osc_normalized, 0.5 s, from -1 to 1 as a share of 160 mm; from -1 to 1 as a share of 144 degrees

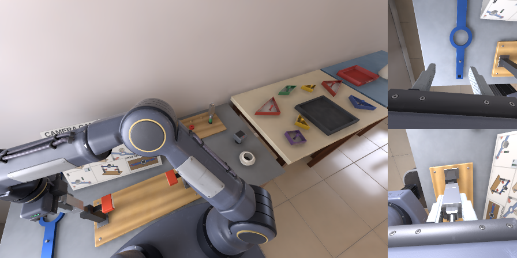R 306 268 252, 0 0 -100, 100 -2 0, 27. L 388 503 261, 0 -1 -100, -12 -99 1, 62. Base. Camera 42 -28 759, 57 -26 -78, -41 -91 0

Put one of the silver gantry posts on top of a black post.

[-0.017, -0.008, -0.025, 0.000, 0.000, 0.000, 0.99, 0.000, 0.000, 0.000, 0.000, 0.000, 0.000, -0.12, 0.000, 0.000, 0.000]
